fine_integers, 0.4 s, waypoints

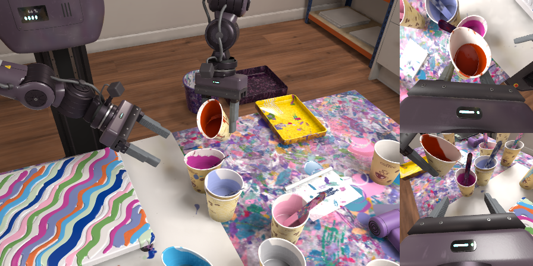R 504 170 110, 42 73 -53, 87 -50 0, 86. L 497 320 124, 30 -12 -95, -73 -66 -14, 55. Camera 1120 35 669, -72 27 -64, 35 94 0
50426,17043,10962,-20699,-11946,-11473,8600,49670,32044,12397,-28077,12843,-5084,5516

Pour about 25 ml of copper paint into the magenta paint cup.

51293,18446,9341,-20691,-11940,-11480,8600,49627,32085,12391,-27997,12842,-4655,5042
